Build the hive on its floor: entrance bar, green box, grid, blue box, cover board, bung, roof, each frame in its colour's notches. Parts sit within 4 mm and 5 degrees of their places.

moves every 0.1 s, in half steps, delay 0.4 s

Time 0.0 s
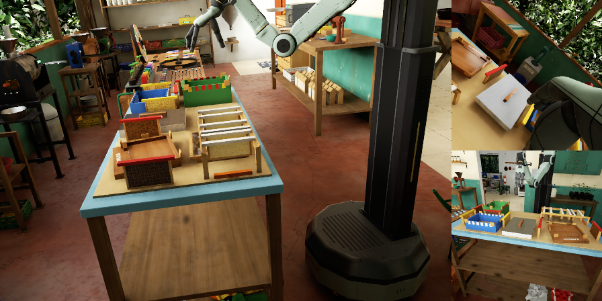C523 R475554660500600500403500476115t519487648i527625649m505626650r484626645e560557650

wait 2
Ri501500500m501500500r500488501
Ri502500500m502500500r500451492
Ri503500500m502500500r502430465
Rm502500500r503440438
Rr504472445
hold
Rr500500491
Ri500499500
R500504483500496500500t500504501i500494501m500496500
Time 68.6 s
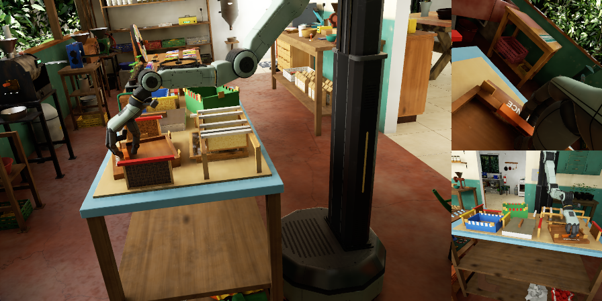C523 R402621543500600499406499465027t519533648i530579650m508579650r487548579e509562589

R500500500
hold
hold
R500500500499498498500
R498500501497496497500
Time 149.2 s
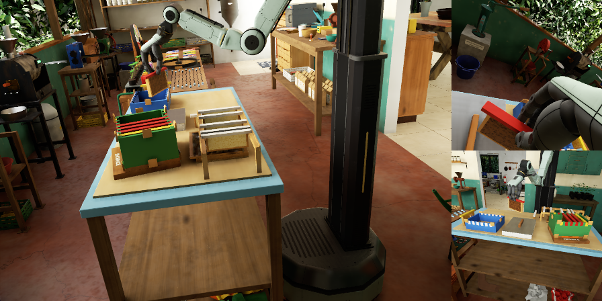C523 R415573649500600500410500544012t519540649i531571651m508572649r487551568e523548625

R497484394500528500500
R499484394499528498500
R501482393499526498500
R501482395500526500500
R501484395500528500500
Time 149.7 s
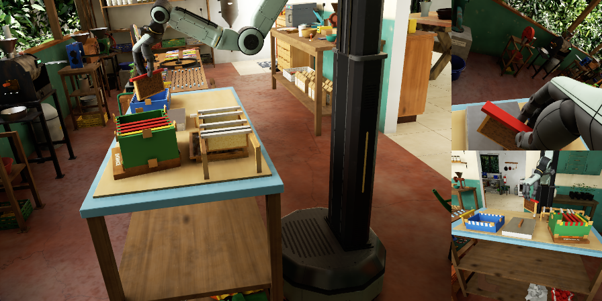C523 R413569619500600500425499566012t519540649i531571651m508572649r487551568e518545610

R503488394499528498500
R505492393499528498500
R507508399498526501500
R508526407498524501500
R508532429500520500500
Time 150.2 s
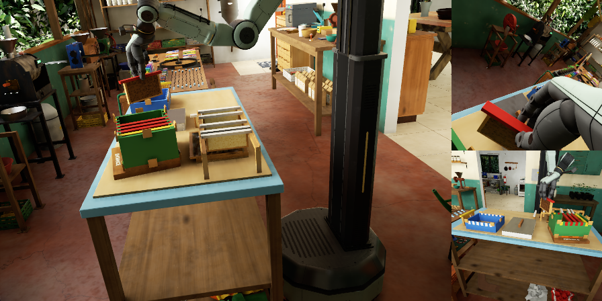C523 R413565590500600501445499584012t519540649i531571651m508572649r487551568e511536593

R505526451500514500500
R504516475t502517495i498489496
R501504491497502499500
hold
R499498503
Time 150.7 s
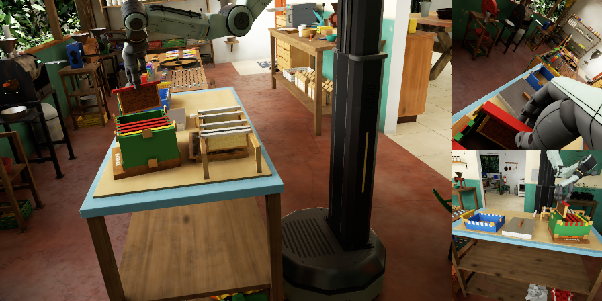C523 R415568566500600501465499594012t519540649i531571651m508572649r487551568e504522577

hold
hold
R501506502500504504500
R501516502498508507500
R501538502
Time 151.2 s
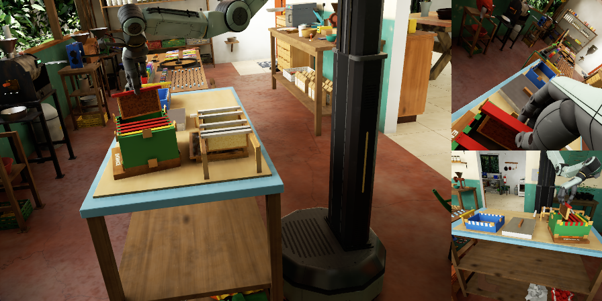C523 R415570561500600500470500595012t519539649i531570650m508572649r487551568e503520574

R501558502498504501500
R501572502
R498572501496500500500
R499558503491500499500
R499538503489500498500m500493497
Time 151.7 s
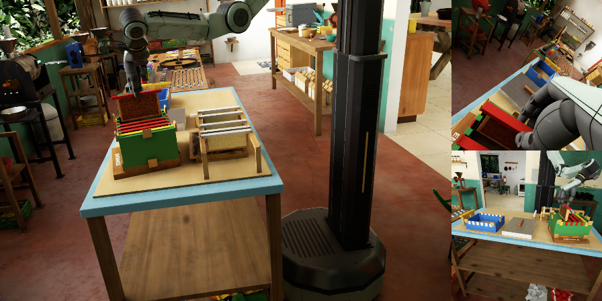C523 R415575561497600499473500596012t519539649i531570650m508572649r487551568e504521575

R501518502491500499500
hold
hold
hold
R502504499
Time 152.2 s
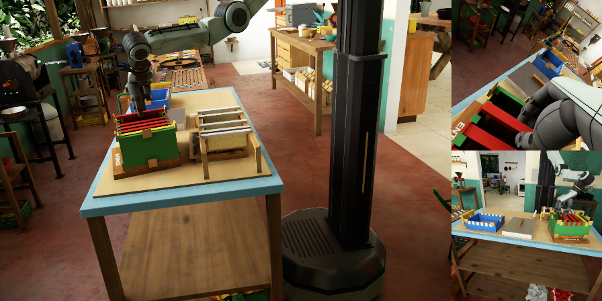C523 R415592561499600494475506597013t519539649i531570650m508572649r487551568e503520576

R502508499
R502510499
R500510500t502513496i499492497m500495498
Rt501505499i500497499m500498499
Rt500499500i500501500m500501500
